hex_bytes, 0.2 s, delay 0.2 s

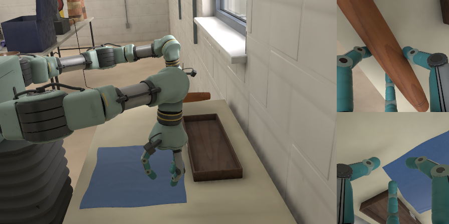R -34 476 736, -11 99 0, -52 -5 85, 49, tips 0 -32 146, 28 16 147, -28 16 147. L 13 520 1420, 11 99 6, 13 5 -99, 57, tips 0 26 148, 31 -29 149, -32 -26 150. Base. Camera 596, -2 38 92, 100 6 0

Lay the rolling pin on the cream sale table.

800800800800800800B798007FB8018027FB7FC8067FC7FC6C6A027D183B7F0635B48800800800800800800800800800800800800
